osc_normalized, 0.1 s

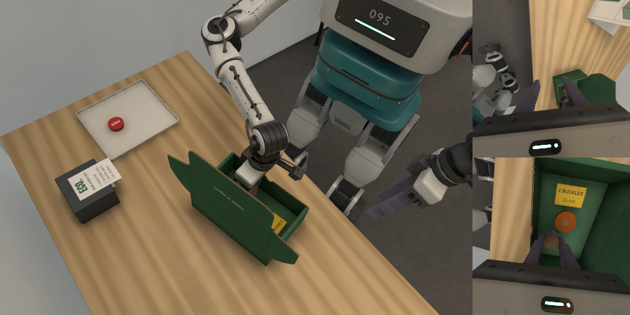R 498 -54 60, 0 -12 -99, 100 0 0, 37. L 407 227 199, 23 -31 -92, 97 0 24, 60. Base. Camera 903 188 947, -43 -31 -85, -64 77 4

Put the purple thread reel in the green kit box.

[0.000, -0.006, -0.051, 0.000, 0.000, 0.000, 0.52, 0.000, 0.000, 0.000, 0.000, 0.000, 0.000, 0.06, 0.000, 0.000, 0.000]
